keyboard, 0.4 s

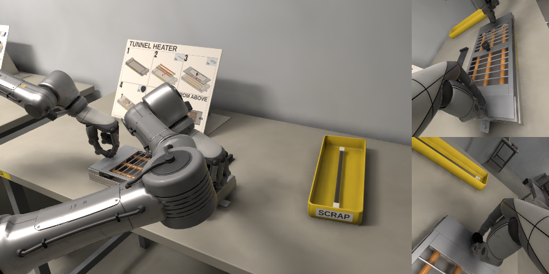R -18 552 825, -1 100 0, 87 1 -50, 5, tips 17 38 132, 17 70 134, 7 48 68, -11 46 60. L -319 555 1003, -1 100 0, -100 -1 1, 0, tips 19 -50 125, 18 -58 130, 7 -48 68, -11 -47 60. Base. Camera 605, -3 46 89, 100 6 0

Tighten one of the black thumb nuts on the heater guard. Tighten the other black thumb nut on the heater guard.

R> s1 e8 x5 L> d2 r1 w8 z28 thumb -13 65 28 index -11 -54 30 middle -1 1 11 ring 0 4 10
